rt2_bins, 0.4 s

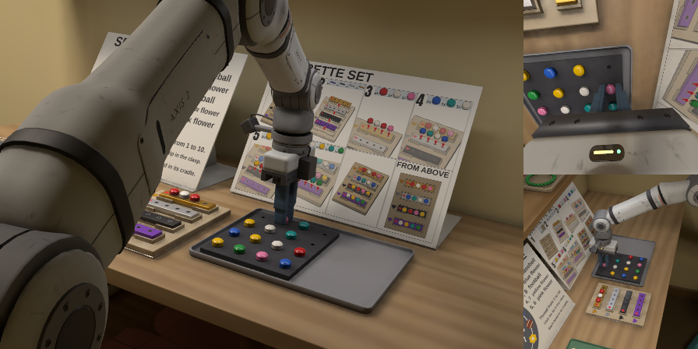R 627 404 27, -1 0 -100, 91 42 -1, 17. Camera -9 -343 419, 58 75 -31, 80 -59 8

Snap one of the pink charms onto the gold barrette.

0 128 128 133 128 128 128 255
